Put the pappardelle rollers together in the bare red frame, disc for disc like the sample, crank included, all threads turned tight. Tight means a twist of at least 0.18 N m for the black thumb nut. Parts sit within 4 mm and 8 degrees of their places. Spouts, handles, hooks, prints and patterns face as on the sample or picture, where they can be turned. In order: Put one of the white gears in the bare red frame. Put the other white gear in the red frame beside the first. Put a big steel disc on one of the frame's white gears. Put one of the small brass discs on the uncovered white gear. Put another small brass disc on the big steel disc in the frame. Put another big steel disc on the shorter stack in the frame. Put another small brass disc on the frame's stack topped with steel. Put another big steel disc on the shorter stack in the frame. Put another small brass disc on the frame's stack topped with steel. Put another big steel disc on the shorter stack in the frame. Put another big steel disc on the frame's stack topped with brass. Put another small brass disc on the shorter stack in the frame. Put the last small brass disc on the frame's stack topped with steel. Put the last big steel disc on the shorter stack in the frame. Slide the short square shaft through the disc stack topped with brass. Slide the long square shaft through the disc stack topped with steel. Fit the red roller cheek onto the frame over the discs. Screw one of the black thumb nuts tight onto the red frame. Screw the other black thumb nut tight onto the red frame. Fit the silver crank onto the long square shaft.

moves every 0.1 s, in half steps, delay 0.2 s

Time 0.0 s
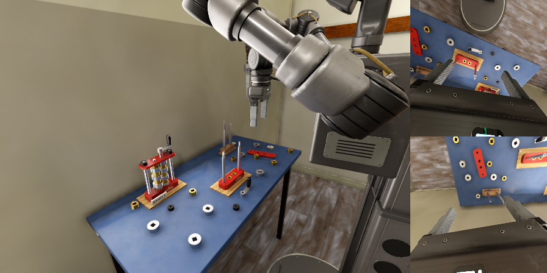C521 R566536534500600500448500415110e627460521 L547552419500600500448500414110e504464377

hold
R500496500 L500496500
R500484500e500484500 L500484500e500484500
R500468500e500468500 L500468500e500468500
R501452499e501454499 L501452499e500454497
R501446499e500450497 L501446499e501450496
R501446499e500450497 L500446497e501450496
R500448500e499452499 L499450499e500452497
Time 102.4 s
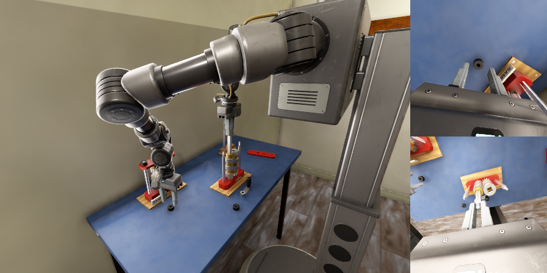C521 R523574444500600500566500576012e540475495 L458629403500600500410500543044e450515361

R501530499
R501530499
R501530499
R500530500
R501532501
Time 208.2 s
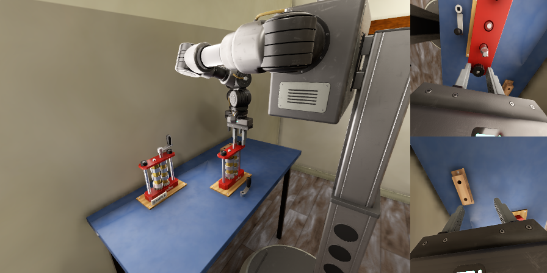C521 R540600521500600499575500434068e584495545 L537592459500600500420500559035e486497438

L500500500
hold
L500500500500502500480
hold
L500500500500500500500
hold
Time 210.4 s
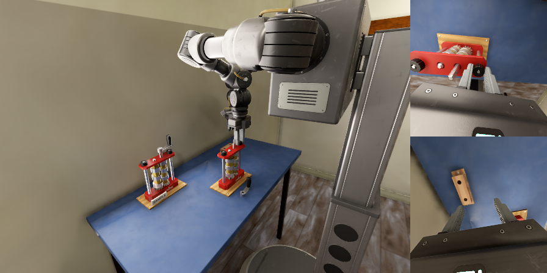C521 R540600521500600499575500434068e584495545 L537592460500600500582500557026e490488440

L498500496500624500500
L498500496500626500500
L498500496500626500500e500498500
L498500496500626500500
L498500496500626500500e500496500
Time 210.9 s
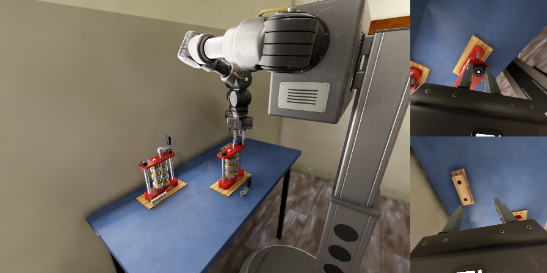C521 R540600521500600499575500434068e584495545 L537592460500600500589500454026e491488441

L498500496500626500500e493510496
L497500497500624500500
L497500497500624500500
L497500497500626500500e499502499
L497500497500626500500
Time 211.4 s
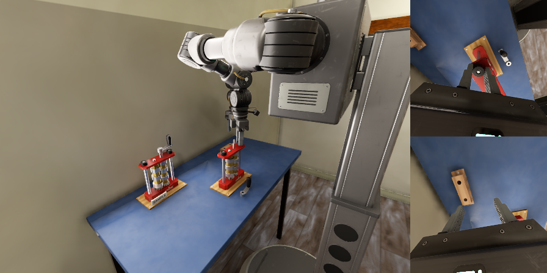C521 R540600521500600499575500434068e584495545 L537592459500600500501500400026e490488440

L499500499500618500500
L499500499500578500500
hold
L499500499500506500500
hold
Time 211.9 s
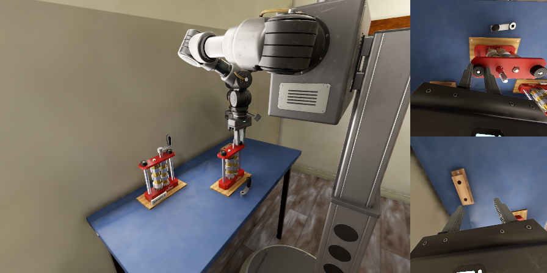C521 R540600521500600499575500434068e584495545 L537592459500600500418500442026e491487441

hold
L499500499500500500510
hold
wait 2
L500500500
hold
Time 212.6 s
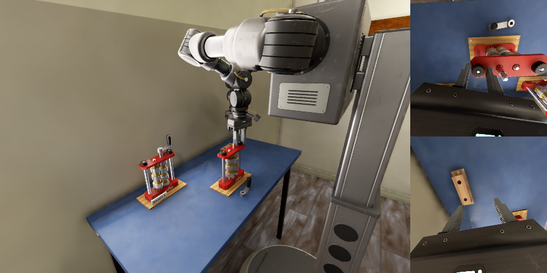C521 R540600521500600499575500434068e584495545 L537592459500600500417500445036e491487441

L500500500500474500500
L500500500500428500500
L500500500500390500500
L500500500500378500500
L500500500500376500500
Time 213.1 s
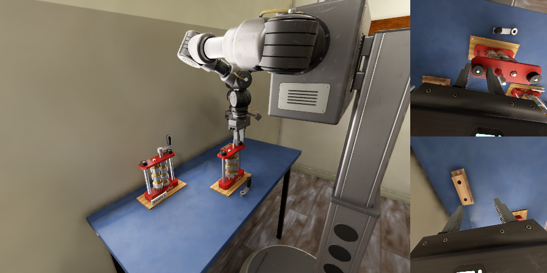C521 R540600521500600499575500434068e584495545 L537592459500600500438500422036e490488440

L500500500500374500500
L500500500500372500500
L500500500500374500500
L500500500500374500500
L500500500500374500500
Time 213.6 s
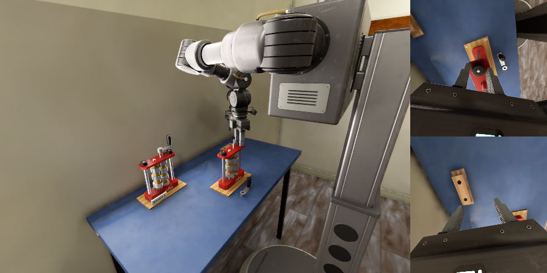C521 R540600521500600499575500434068e584495545 L536592459500600500540500408036e487494438

L500500500500376500500e497508497
L501500499500376500500e503492503
L501500499500376500500
L501500499500374500500e499504499
L500500500500374500500e503492503
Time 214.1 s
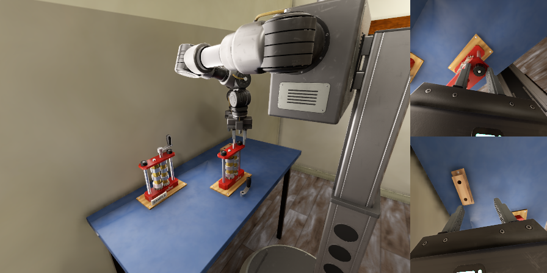C521 R540600521500600499575500434068e584495545 L536592459500600500600500492036e486498437

L500498500499374501500
L501500499499374499500e499504499
L501500499500374500500e500500500
L499500499500376500500e501494501
L500500500500376500500
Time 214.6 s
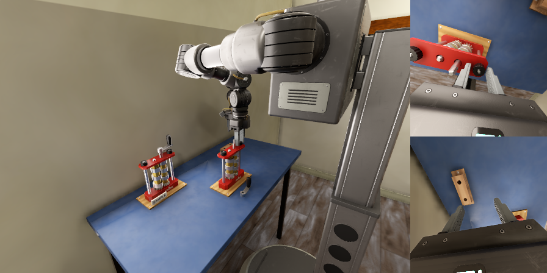C521 R540600521500600499575500434068e584495545 L537592459500600500543500590036e486498437

L500500500500374500500e500502500
L500500500500374500500e503492503
L500498500500374500500
L501500499499374499500e497508497
L500500500499400499500e499504499
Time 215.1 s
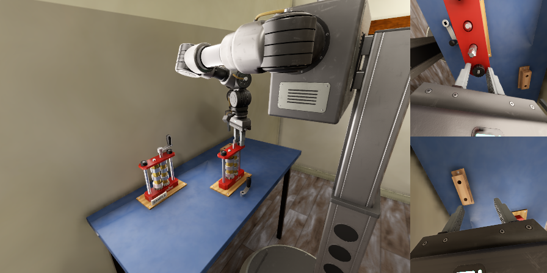C521 R540600521500600499575500434068e584495545 L536592459500600500450499587036e487497438

L500500500500446500500
L500500500
hold
hold
L500500500500500500479
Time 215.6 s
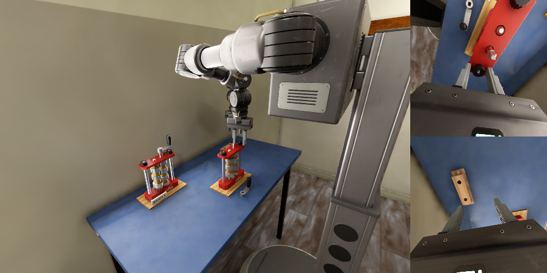C521 R540600521500600499575500434068e584495545 L537592459500600500411500547036e486498437

hold
hold
hold
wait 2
L500500500500526500500
L500500500500572500500
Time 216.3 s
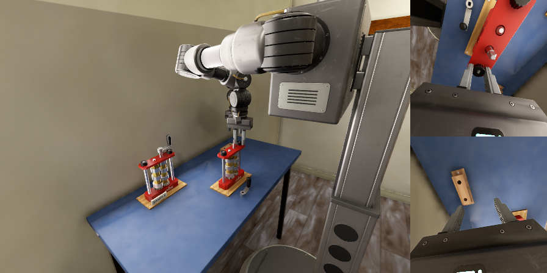C521 R540600521500600499575500434068e584495545 L537592459500600500411500546026e486498437

Re500502500 L500500500500610500500e507476507
L500500500500622500500
L501500499500626500500
L501500499500626500500
L501500499500626500500e512474508
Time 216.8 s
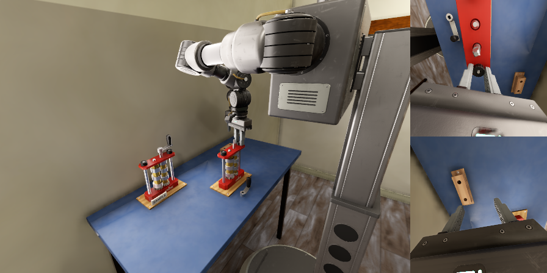C521 R540600521500600499575500434068e584495545 L536592459500600500456500590026e487494438

Re494492497 L500500497500626500500
L500500497500624500500
L500500497500626500500e501496501
L500500497501626499500
L500500497501626499500
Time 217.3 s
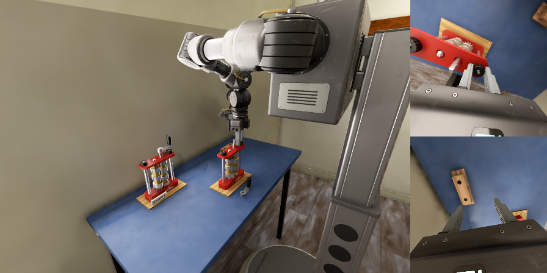C521 R540600521500600499575500434068e584494545 L536592460500600500559500581026e490489440

L500500497501626499500e497506497
L500500497500626500500
L500500497500626500500
L499500499501628499500e497504497
L499500499500630500500
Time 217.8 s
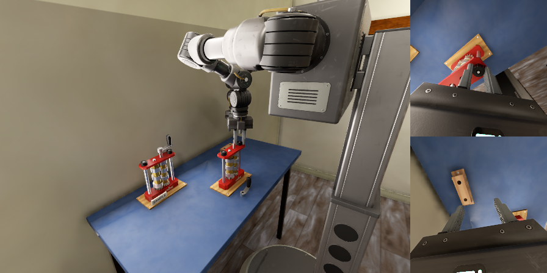C521 R540600521500600499575500434068e584494545 L537592459500600500599500487026e490489440

L500500500500632500500
L501500499500630500500e500502500
L503500500500630500500e494510497
L501500499500630500500
L500500497500630500500e500500500
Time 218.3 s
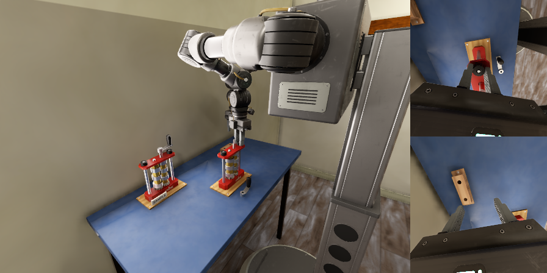C521 R540600521500600499575500434068e584494545 L536593459500600500535500406026e490488440

L500500497500630500500e499504499
L503500497500630500500
L500500497500604500500
L499500499500556500500
L499500499500520500500
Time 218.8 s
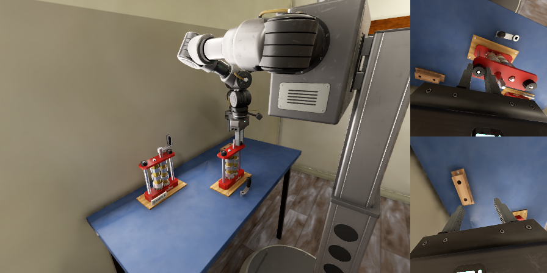C521 R540600521500600499575500434068e584494545 L537593459500600500434500425027e490488440

hold
hold
L499500499500508500500
L499500499500510500500
hold
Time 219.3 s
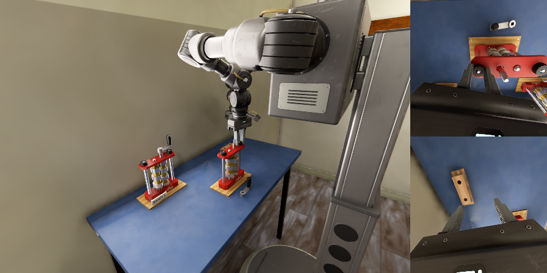C521 R540600521500600499575500434068e584494545 L537593459500600500418500443026e491487441

L500500497
hold
hold
L500500497500504500512
hold
hold
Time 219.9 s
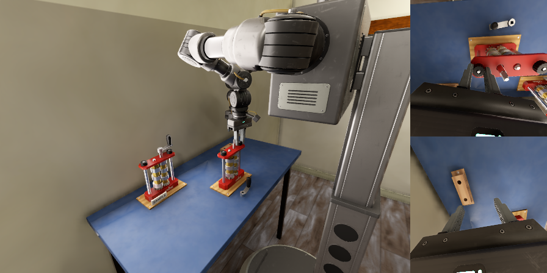C521 R540600521500600499575500434068e584494545 L537593460500600500416500446026e491487441

hold
L500490500
L500474500
L510466493500490500500
L522470480500470500500
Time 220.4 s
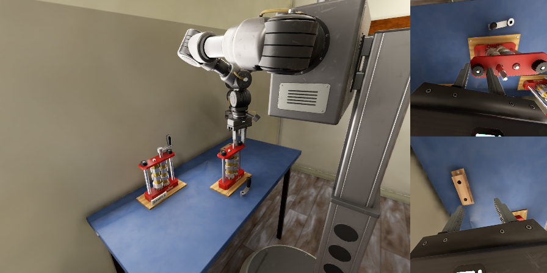C521 R540600521500600499575500434068e584494545 L536591459500600500415500447038e491487440

L536488462500448500500
L541508445500430500500
L535530431499416499500
L516546422499408499500
L500558418500402500500e484592488
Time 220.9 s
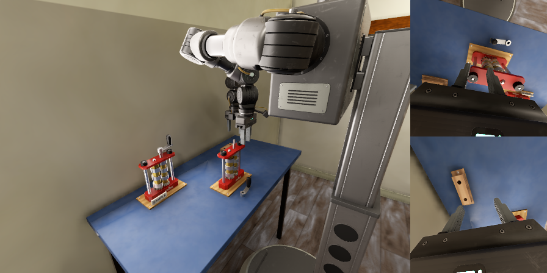C521 R540600521500600499575500434068e584494545 L544588451500600501441501419038e492485441

L492564415500400500500
L486570418500398500500
L482572426500396500500
L474578437499396499500
L465584450499398499500
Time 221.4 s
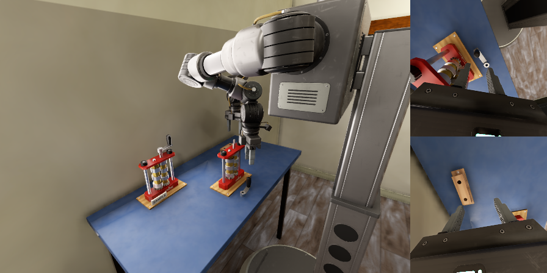C521 R540600521500600499575500434068e584494545 L543604431500600501522501402038e489506439

L461586463500414500500
L467580477500438500500e462584420
L478562488500464500500e475568433
L490540496
L497520500
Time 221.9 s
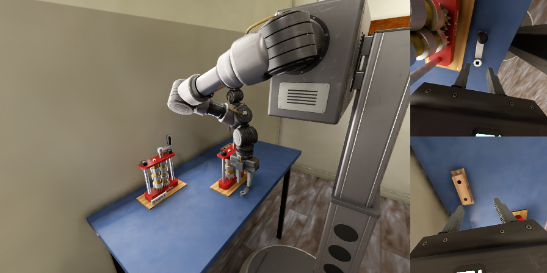C521 R540600521500600499575500434068e584494545 L535624421501600500581500441038e479527423

hold
hold
hold
hold
hold
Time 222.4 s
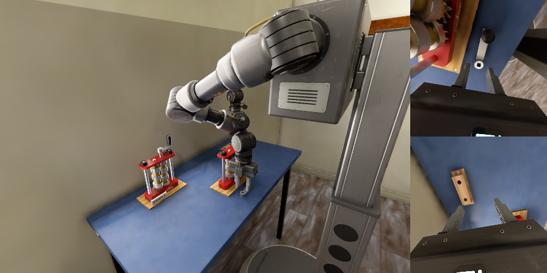C521 R540600521500600499575500434068e584494545 L534628420500600500583500444038e477533417

hold
L501514501500500500504e505522486
L501528501e505542469
L501538499
L501534499
L501526499
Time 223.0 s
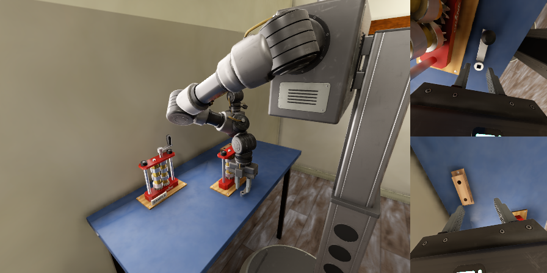C521 R540600521500600499575500434068e584494545 L534631421500600500583500444039e478537414

L500516500
hold
L500502500
hold
hold
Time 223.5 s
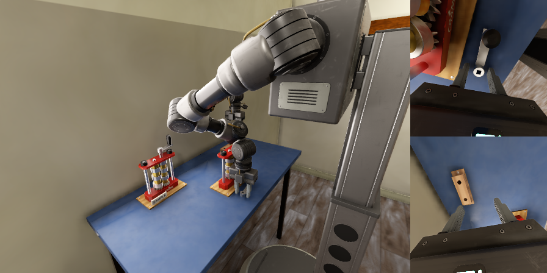C521 R540600521500600499575500434068e584494545 L534636421500600500583500444042e478541411

L500500500499500501460
hold
hold
hold
hold
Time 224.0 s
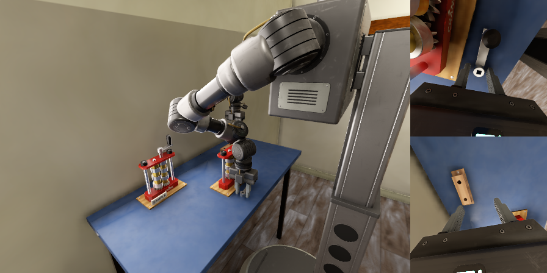C521 R540600521500600499575500434068e584494545 L534636421500600500583500444030e478541411

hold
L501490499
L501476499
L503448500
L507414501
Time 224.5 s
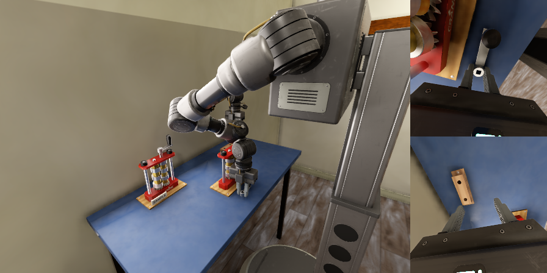C521 R540600521500600499575500434068e584494545 L534634420500600500583500444022e478540412

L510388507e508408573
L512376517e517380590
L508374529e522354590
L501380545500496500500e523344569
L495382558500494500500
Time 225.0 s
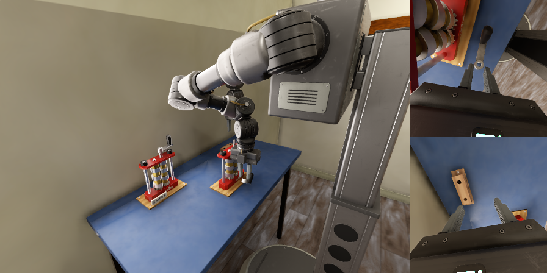C521 R540600521500600499575500434068e584494545 L536611423500600500583500444024e479524424

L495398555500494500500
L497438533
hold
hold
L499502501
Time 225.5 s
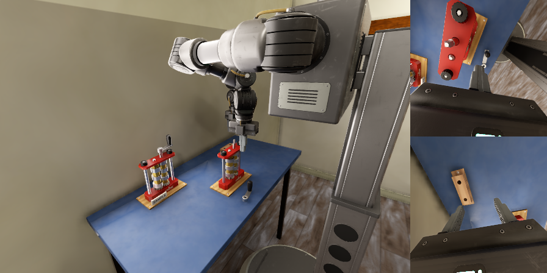C521 R540600521500600499575500434068e584494545 L536589433500600500585501447000e482493434

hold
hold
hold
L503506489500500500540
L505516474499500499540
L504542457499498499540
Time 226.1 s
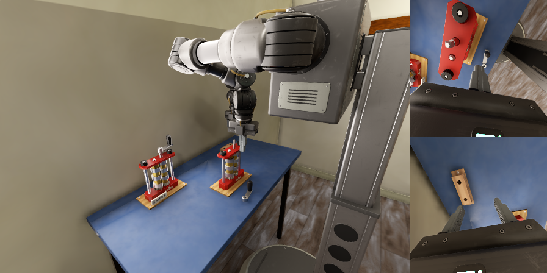C521 R540600521500600499575500434068e584494545 L536589433500600500585500447000e482493434

L503570448500496500539
L500594442500496500500
L497606442500494500500
L496606446500494500500
L496600449500496500500
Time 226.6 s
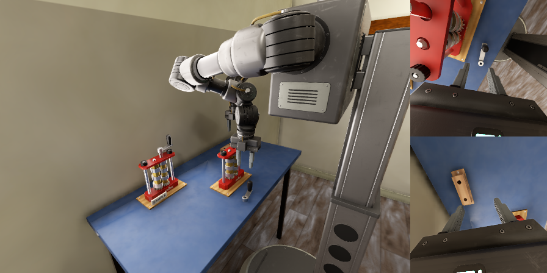C521 R540600521500600499575500434068e584494545 L536604422500600500586500449041e481508432

L496584460501496501500
L498566473e487576438
L500540489e489550454
L500524497
L499510501500500500500
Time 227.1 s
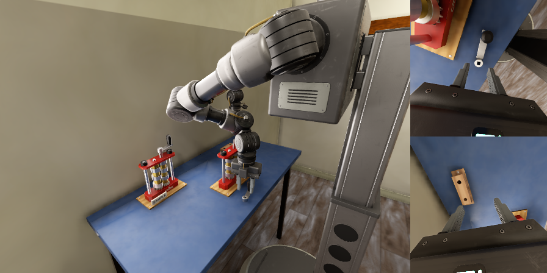C521 R540600521500600499575500434068e584494545 L535627412500600500588500452041e477536415

hold
hold
hold
hold
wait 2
L501514501
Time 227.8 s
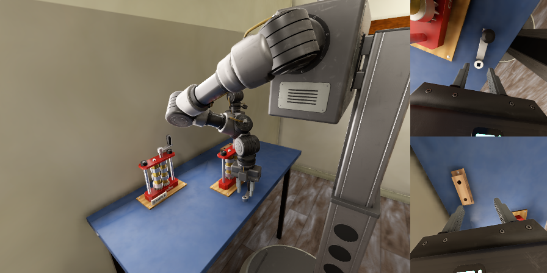C521 R540600521500600499575500434068e584494545 L535628412500600500588500452041e477536414

L501528501e499530472
L503538500e497544456
L501534499e499538460
L500526500
L500516500
hold
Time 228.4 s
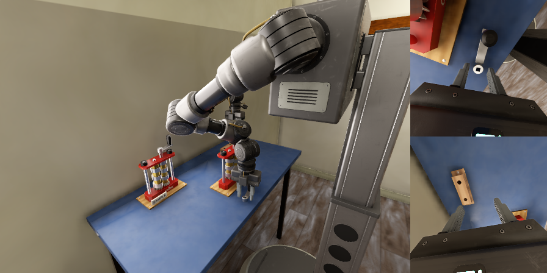C521 R540600521500600499575500434068e584494545 L535634412500600500588500452041e477543408

L500502500
hold
hold
L500500500500500500460
hold
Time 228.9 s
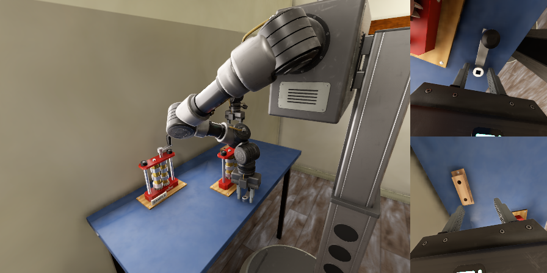C521 R540600521500600499575500434068e584494545 L535636412500600500588500452041e477545406

hold
hold
hold
hold
L500490500
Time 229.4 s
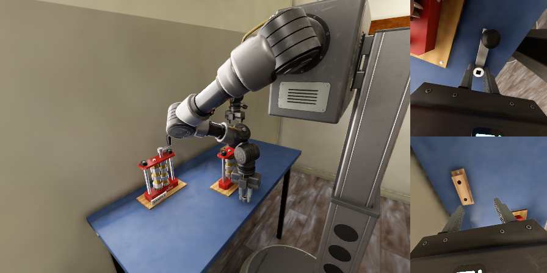C521 R540600521500600499575500434068e584494545 L535636412500600500588500452022e478545406

L500474500
L502446507
L505414515e500438564
L507390534500502500500e508396599
L504380548500504500500e516368606
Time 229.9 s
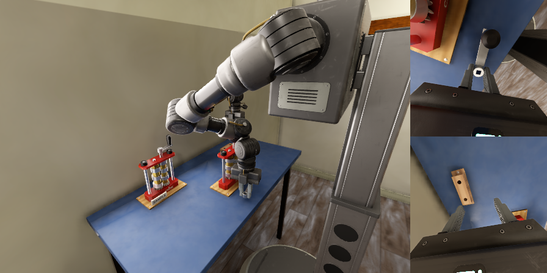C521 R540600521500600499575500434068e584494545 L536629413500600500588500452022e477542409

L502378559e521344597
L498380564e519344570
L496380565e507352542
L495382567e498368517
L488392574500498500500e494382500
